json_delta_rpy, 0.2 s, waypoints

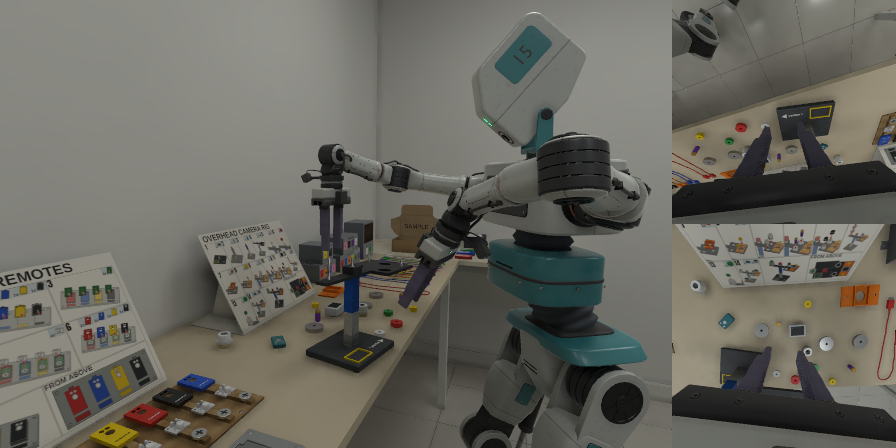R 569 -176 229, 1 0 -100, -65 -76 -1, 46. L 402 65 141, 36 -31 -88, 64 77 0, 48. Base. Camera 658 953 429, -9 -99 -12, -100 9 0

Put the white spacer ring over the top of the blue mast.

{"right": {"position": {"x": 7.7, "y": -49.4, "z": -10.9}, "rotation": {"roll": -0.2, "pitch": 0.1, "yaw": 0.0}, "grip": 0.35}, "left": {"position": {"x": 5.1, "y": -43.0, "z": -29.2}, "rotation": {"roll": -4.0, "pitch": -4.7, "yaw": -4.8}}, "base": {"forward": 0.1, "left": -0.1, "turn_left": 0.0}}
